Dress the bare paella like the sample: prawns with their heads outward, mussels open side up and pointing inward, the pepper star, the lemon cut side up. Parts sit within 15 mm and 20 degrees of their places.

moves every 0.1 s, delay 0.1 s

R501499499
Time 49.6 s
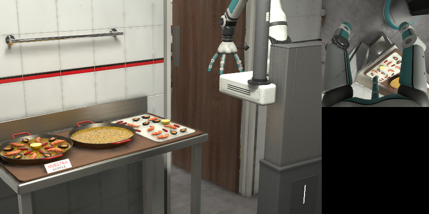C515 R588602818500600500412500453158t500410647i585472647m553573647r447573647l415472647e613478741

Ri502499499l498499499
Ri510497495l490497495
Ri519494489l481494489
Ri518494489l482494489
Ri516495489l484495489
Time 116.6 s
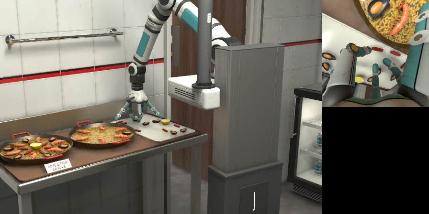C515 R473657784500600499478500598042t500471647i613463629m517523647r484523647l389464631e515510746

R525499544501497500500
R526501544500497500500
R526503543500497499500
R524504541501497499500
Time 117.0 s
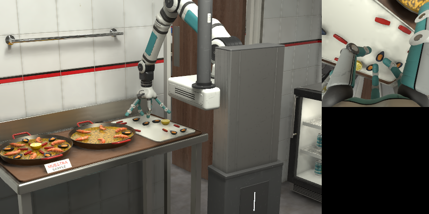C515 R484658804499600500473500596042t500471647i613463629m517523647r484523647l388464630e522513755

R521506536501497500500
R517506527
R512504518500499500500
R506502509
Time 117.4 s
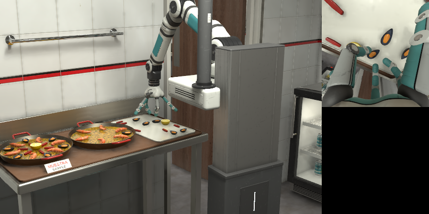C515 R493660820500600500469500595042t500471647i613463629m517523647r484523647l388464630e527519763

R502500503501500500500
hold
hold
hold
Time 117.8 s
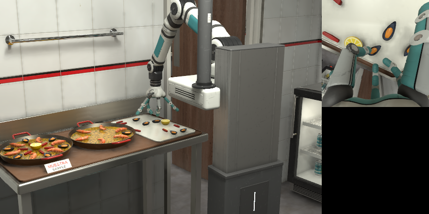C515 R494661822500600500468500595042t500471647i613463629m517523647r484523647l388464630e528521764

R501509499500498500500
R502519498500496500500
R502521499500497500500
R501518500t500502500m499498500r501498500l499499499
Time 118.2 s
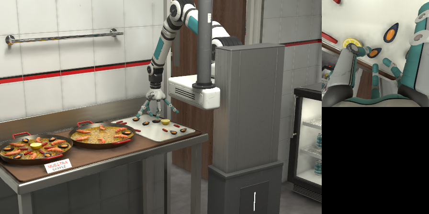C515 R494667822500600500465500594042t500471647i613463629m517523647r484523647l388464630e527526766

R501513499t500505500m497495500r503495500
R501507499t500505500
R501502500t500505500m496495500r504495500l499500499
Rt500505500m496495500r504495500
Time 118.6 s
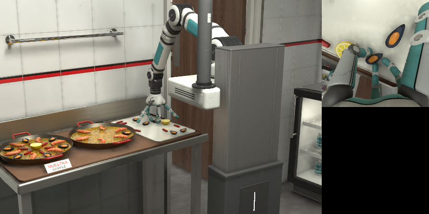C515 R494672822500600500465500594032t500476647i613463629m515519647r486519647l388463630e526529767

Rt500505500m496495500r504495500
Rt500501499m496495499r501499499
Rt500500499m496495499
Rm496495500
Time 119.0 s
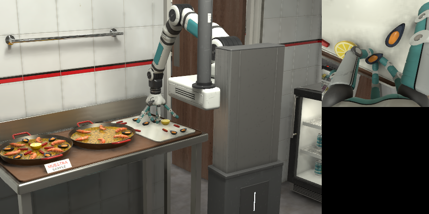C515 R494672822500600501465500594025t500478648i613463629m511515647r488517648l389464631e526528767

Rt500504499i499500501m499499499r502496499l499500499
R502499499i497501503m501500499l501500500
R502497499i496502504l501500501
R501494499i497501503
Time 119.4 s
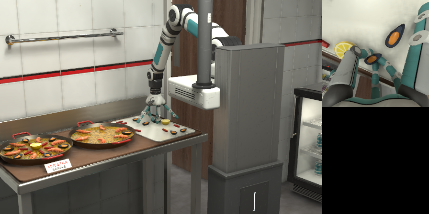C515 R494672822500600500465500594023t500478647i612463630m509513647r488517647l390464632e526529767

R501489499m500499500l499500499
R500483498500499500500
R496478497500495500500
R491477494500490500500l502501501
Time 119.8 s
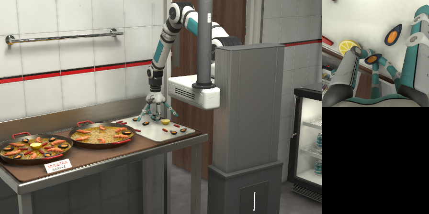C515 R494667822500600500464500593023t500478647i609464632m510513647r488517647l391465633e526525766

R483479490500486500500r502496498l503501502
R477484486500483500500
R474490484500481500500
R472494484500481500500
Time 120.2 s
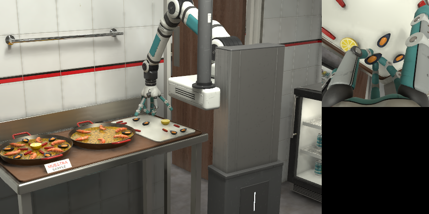C515 R487659817500600500446500584023t500478647i609464633m510513647r488517647l394466634e524519761

R472497484500481500500
R472498483500481500500
R472498484500482500500
R472498484500482500500
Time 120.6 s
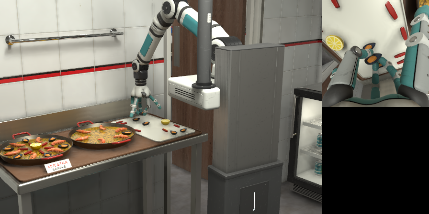C515 R474658810501600501424500565023t500478647i609464633m510513647r488517647l394466634e517520757

R472498483500481500500
R472498483501481501500
R472499483501482501500
R472499484500482500500
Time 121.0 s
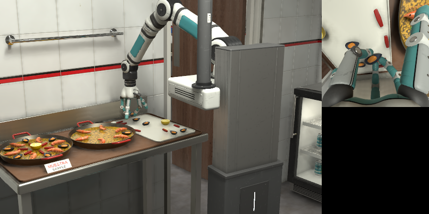C515 R460657803501600502409500541023t500478647i609464633m510513647r488517647l394466634e511521752

R472499484500481500500
R472499483500481500500
R472499483500482500500
R472499483501482501500
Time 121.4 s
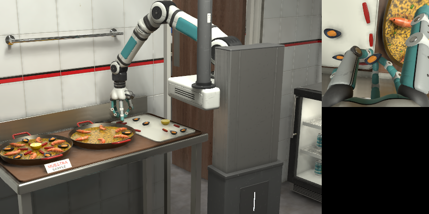C515 R447657796501600502401500513023t500478647i609464633m510513647r488517647l394466634e505525747

R472499483501481501500
R472499484500481501500
R472500484500482500500
R472501483500482500500
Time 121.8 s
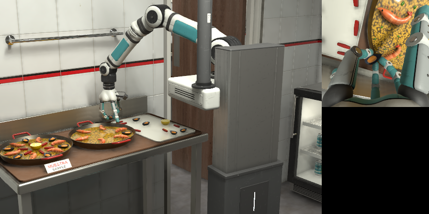C515 R434657789499600503401500484023t500478647i609464633m510513647r488517647l394466634e499529743

R472501483500481501500
R473501484501481501500
R474502485501483501500
R477502486500485501500
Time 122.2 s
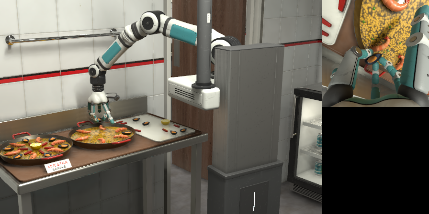C515 R421658782499600503410500457023t500478647i609464633m510513647r488517647l394466634e494536739

R482502488500488500500
R488502492500491500500
R494501496
hold
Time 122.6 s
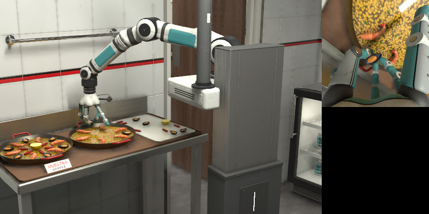C515 R412660777498600503420500440023t500478647i609464633m510513647r488517647l394466634e490542736

hold
hold
hold
R501507498499498499500
R502514497498497498500
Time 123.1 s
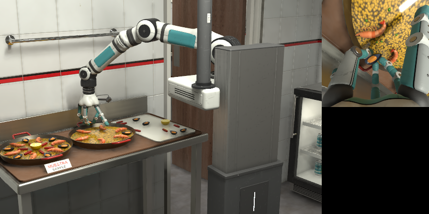C515 R411660777498600503420500440023t500478647i609464633m510513647r488517647l394466634e490543736

R502515497
R501510499499500500500
R502505499
R502501500500500500500t500502499m500499500r501497499
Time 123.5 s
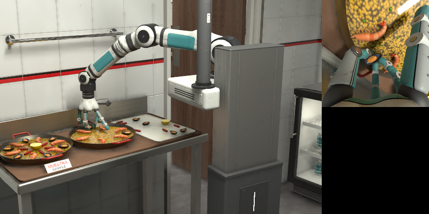C515 R411666776500600500422500438023t500478647i609464633m510513647r488517647l394466634e489549736

Rt500501500r500499500
R501500499t500499500m500501500r500501500
Rr500501500
Rt500499500m501501500r499501500
